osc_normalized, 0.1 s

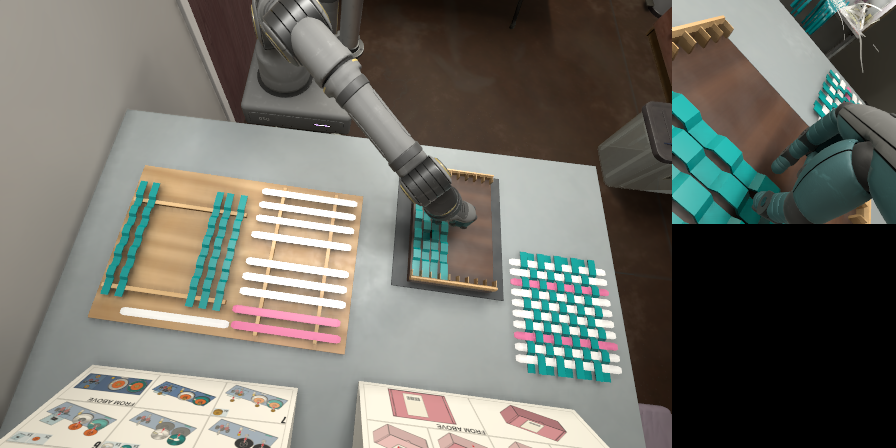R 452 413 52, 0 0 -100, 3 100 0, 10, tips 12 23 104, 13 55 106, 6 37 61. Base. Camera 708 170 690, -33 1 -94, -10 99 5

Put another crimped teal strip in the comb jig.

[0.019, -0.104, 0.033, 0.000, 0.000, 0.000, 0.74, 0.000, 0.000, 0.000, 0.000, 0.000, 0.000, 0.000, 0.000, 0.000, 0.000, 0.000, 0.000]
